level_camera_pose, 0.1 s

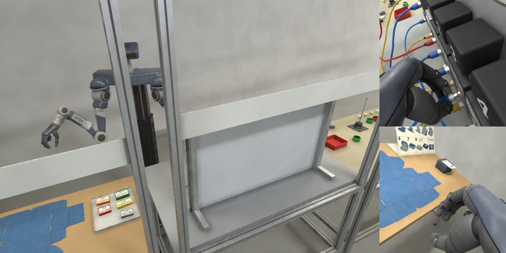R -910 815 1327, 7 94 -32, -63 -21 -75, 28, tips 15 25 124, 24 68 125, 6 68 125, -10 40 66, -21 39 59. L 301 944 1231, 15 93 -34, -92 0 -39, 9, tips 14 -33 124, 23 -58 125, 7 -58 125, -11 -43 56, -22 -42 51. Base. Camera 1917, -2 48 88, 100 5 0
R273704582507594468437479425028t500500500i500500500m500500500r500500500l500500500 L575736558515593466408500461009t500500500i500500500m500500500r500500500l500500500 B500500500

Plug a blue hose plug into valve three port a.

R273704582507594468437479425027 L575735557515593466408500461000t503475491i498511495m499512494l501501500
